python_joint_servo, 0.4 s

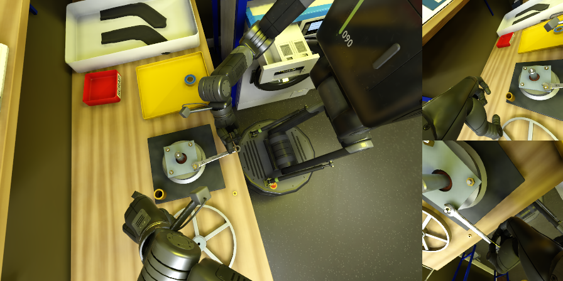R joints 25 12 -43 103 55 -89 138, 344 82 93, -13 94 -31, -4 -32 -95, 0, tips 18 39 106, 19 52 107, 7 45 63, -10 43 56, -22 42 50. L joints 93 46 -102 84 100 -44 -12, 565 199 213, 0 0 -100, -70 71 0, 32, tips 15 -14 108, 16 -79 109, 6 -43 74, -10 -40 66, -22 -39 60. Torso joints 369. Base. Camera 412 222 710, -2 -31 -95, -97 23 -6
right.servo_j([0.431, 0.218, -0.749, 1.791, 0.961, -1.555, 2.412])
right.gripper.move(0.000)
right.move_thumb(0.018, 0.039, 0.106)
right.move_index(0.019, 0.052, 0.107)
right.move_middle(0.007, 0.045, 0.063)
right.move_ring(-0.010, 0.043, 0.056)
right.move_little(-0.022, 0.042, 0.050)
left.servo_j([1.628, 0.810, -1.783, 1.469, 1.746, -0.765, -0.207])
left.gripper.move(0.032)
left.move_thumb(0.015, -0.014, 0.108)
left.move_index(0.016, -0.079, 0.109)
left.move_middle(0.006, -0.043, 0.074)
left.move_ring(-0.010, -0.040, 0.066)
left.move_little(-0.022, -0.039, 0.060)
torso.move(0.369)
base.move(0.000, 0.000, 0.000)

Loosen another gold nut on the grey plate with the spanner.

right.servo_j([0.513, 0.264, -0.752, 1.702, 1.112, -1.612, 2.199])
right.move_thumb(0.021, 0.063, 0.090)
right.move_index(0.025, 0.029, 0.086)
left.servo_j([1.627, 0.812, -1.782, 1.469, 1.748, -0.766, -0.210])
left.move_thumb(0.016, -0.014, 0.109)
left.move_middle(0.006, -0.044, 0.074)
left.move_little(-0.021, -0.039, 0.059)
